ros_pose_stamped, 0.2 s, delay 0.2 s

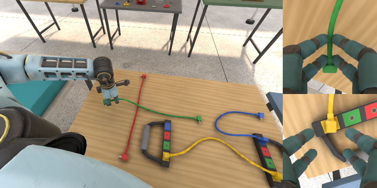R 411 -392 74, 3 21 -98, 100 4 4, 43, tips 18 -30 131, 19 29 131, -19 29 131, -19 -29 131. L 363 348 74, 8 10 -99, -66 -74 -13, 3, tips 18 10 132, 19 -10 132, -19 -10 131, -19 10 131. Base. Camera 117 38 589, 53 31 -79, 51 -86 0
right_pose: {position: {x: 0.4109, y: -0.3919, z: 0.0744}, orientation: {x: -0.689, y: -0.717, z: -0.087, w: 0.060}}
right_gripper: {position: 0.0432}
right_thumb: {thumb_x: 0.0183, thumb_y: -0.0299, thumb_z: 0.1309}
right_index: {index_x: 0.0186, index_y: 0.0295, index_z: 0.1313}
right_middle: {middle_x: -0.0186, middle_y: 0.0293, middle_z: 0.1313}
right_ring: {ring_x: -0.0186, ring_y: -0.0292, ring_z: 0.1310}
left_pose: {position: {x: 0.3627, y: 0.3483, z: 0.0737}, orientation: {x: -0.932, y: 0.355, z: -0.021, w: 0.063}}
left_gripper: {position: 0.0032}
left_thumb: {thumb_x: 0.0185, thumb_y: 0.0098, thumb_z: 0.1319}
left_index: {index_x: 0.0186, index_y: -0.0096, index_z: 0.1318}
left_middle: {middle_x: -0.0186, middle_y: -0.0096, middle_z: 0.1310}
left_ring: {ring_x: -0.0186, ring_y: 0.0102, ring_z: 0.1311}
base: {forward: 0.0000, left: 0.0000, turn_left: 0.000}

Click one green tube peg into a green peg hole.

right_pose: {position: {x: 0.4102, y: -0.3701, z: 0.1074}, orientation: {x: -0.675, y: -0.727, z: -0.112, w: 0.050}}
right_gripper: {position: 0.0437}
right_thumb: {thumb_x: 0.0183, thumb_y: -0.0300, thumb_z: 0.1308}
right_index: {index_x: 0.0186, index_y: 0.0301, index_z: 0.1312}
right_middle: {middle_x: -0.0186, middle_y: 0.0301, middle_z: 0.1312}
right_ring: {ring_x: -0.0186, ring_y: -0.0293, ring_z: 0.1310}
left_pose: {position: {x: 0.3685, y: 0.3192, z: 0.1008}, orientation: {x: -0.986, y: 0.092, z: -0.011, w: 0.140}}
left_gripper: {position: 0.0000}
left_thumb: {thumb_x: 0.0185, thumb_y: -0.0321, thumb_z: 0.0963}
left_index: {index_x: 0.0186, index_y: 0.0418, index_z: 0.0722}
left_middle: {middle_x: -0.0186, middle_y: 0.0396, middle_z: 0.0753}
left_ring: {ring_x: -0.0186, ring_y: -0.0390, ring_z: 0.0754}
